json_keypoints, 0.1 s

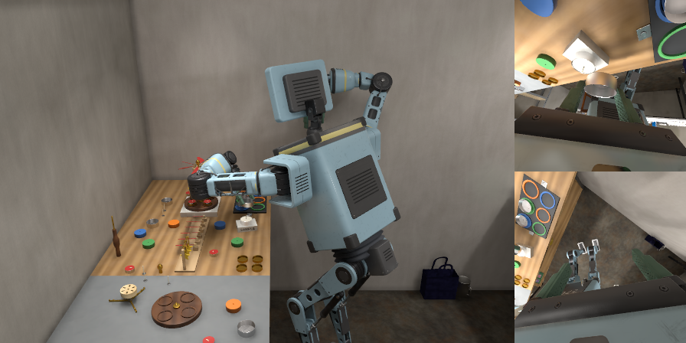R 342 -265 1187, 0 0 -100, 0 -100 0, 110. L 361 182 915, -62 -1 -78, 3 -100 -1, 55. Base. Camera -978 1347 1779, 68 -63 -38, -69 -73 -3
{"right": {"points": [341.8, -264.7, 1307.0, 341.6, -199.6, 1187.0, 341.6, -329.6, 1187.0]}, "left": {"points": [435.5, 183.6, 1009.2, 362.4, 144.3, 914.7, 359.8, 219.6, 915.4]}, "base": [0.0, 0.0, 0.000]}

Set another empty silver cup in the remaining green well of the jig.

{"right": {"points": [341.6, -264.9, 1307.1, 341.5, -199.7, 1187.2, 341.5, -329.7, 1187.0]}, "left": {"points": [460.9, 134.2, 999.6, 387.0, 97.6, 905.2, 385.9, 170.6, 905.9]}, "base": [-0.2, -0.2, 0.000]}
